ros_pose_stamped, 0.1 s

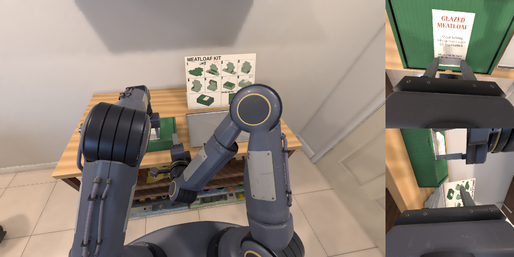R 449 4 121, 98 6 -18, 18 2 98, 50. L 527 116 85, 2 0 -100, 1 -100 0, 54. Base. Head -8 47. Camera 52 -11 624, 67 -10 -73, -14 -99 0
right_pose: {position: {x: 0.4490, y: 0.0044, z: 0.1208}, orientation: {x: 0.525, y: 0.559, z: 0.465, w: 0.442}}
right_gripper: {position: 0.0500}
left_pose: {position: {x: 0.5269, y: 0.1164, z: 0.0852}, orientation: {x: -1.000, y: -0.005, z: -0.011, w: 0.000}}
left_gripper: {position: 0.0540}
base: {forward: 0.0000, left: 0.0000, turn_left: 0.000}
head: {pan: -0.140, tilt: 0.821}

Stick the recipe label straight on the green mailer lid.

right_pose: {position: {x: 0.4486, y: 0.0042, z: 0.1214}, orientation: {x: 0.525, y: 0.559, z: 0.465, w: 0.442}}
left_pose: {position: {x: 0.5438, y: 0.1165, z: 0.0906}, orientation: {x: -1.000, y: -0.005, z: -0.011, w: 0.000}}
base: {forward: 0.0000, left: -0.0001, turn_left: 0.000}
